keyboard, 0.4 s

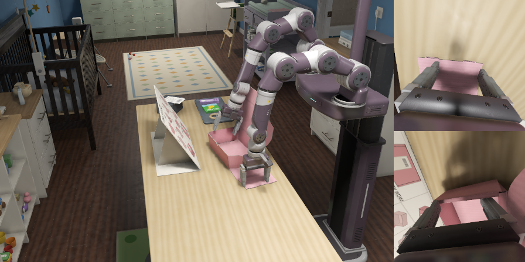R 100 884 1683, -35 93 -7, 92 36 16, 94. L 203 946 1341, 0 100 0, -97 0 -26, 92. Base. Camera 961, -2 47 89, 100 4 0

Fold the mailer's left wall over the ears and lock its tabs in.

R> f16 q1 x1 L> d1
